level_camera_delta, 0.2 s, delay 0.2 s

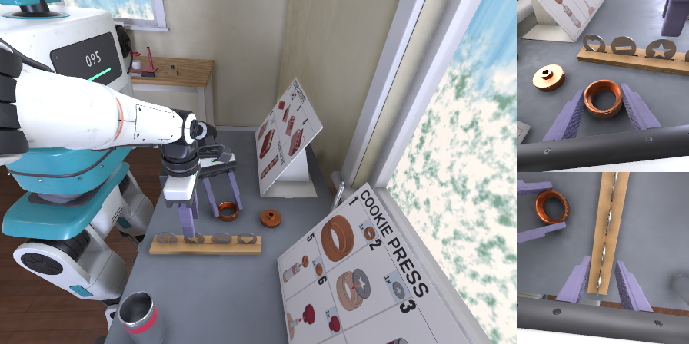R -132 474 395, 0 100 0, 4 0 -100, 44. L -56 548 512, 35 57 -74, -90 0 -43, 61. Base. Camera 1368, 4 61 79, 100 -6 0

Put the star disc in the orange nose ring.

R501512499500500500472 L500500500500500500490 B500500500
